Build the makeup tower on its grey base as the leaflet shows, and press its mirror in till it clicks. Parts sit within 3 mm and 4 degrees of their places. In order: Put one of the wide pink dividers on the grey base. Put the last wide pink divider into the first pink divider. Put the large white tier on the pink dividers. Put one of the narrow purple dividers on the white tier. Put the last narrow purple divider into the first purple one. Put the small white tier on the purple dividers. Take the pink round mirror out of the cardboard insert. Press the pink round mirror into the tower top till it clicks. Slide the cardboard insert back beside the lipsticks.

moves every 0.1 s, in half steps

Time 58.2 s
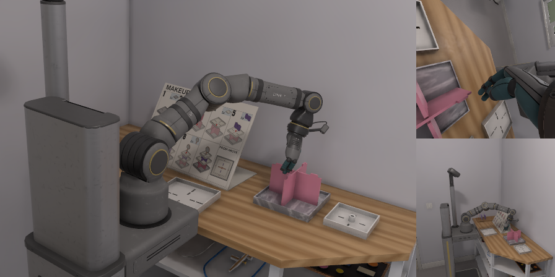C521 R568647581483592534474530408000t511555595i517538601m504533601e508585562

R489504496498492500500t497475512i502512503m497512504
R471510492498482498500t497467511i502521503m496519504
R451520491497470493500t496461510i503527502m496523504
R436528492497462493500t496465507i502523501m497520503
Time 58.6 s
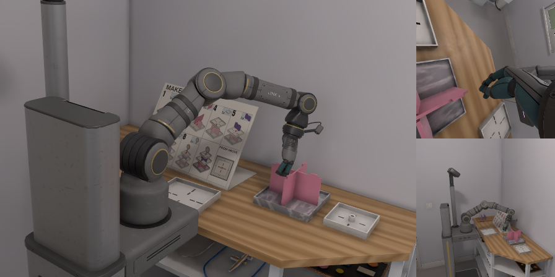C521 R565648580482593533480529406000t511549600i518546602m503539600e502581563

R430534495498458491500t495468506m498519504
R427538496498456491500t499488501i499505501
R427538498498456491500t501497499i499499501m501503501
R427536500500454492500t503500499i499497501m502501501
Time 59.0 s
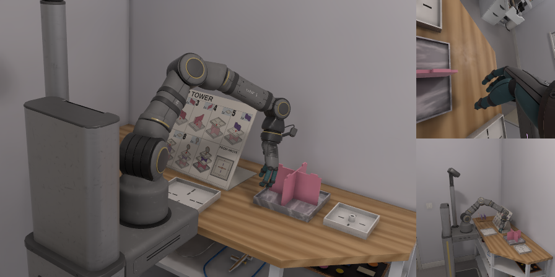C521 R551655579479594526510528405034t507516607i519566604m500560604e489572563

R427534500500454492500t503501499i499497501
R425534500502454492500t502501499i499497501m502500500
R425534500502456492500t502501499
R425532500502456492500
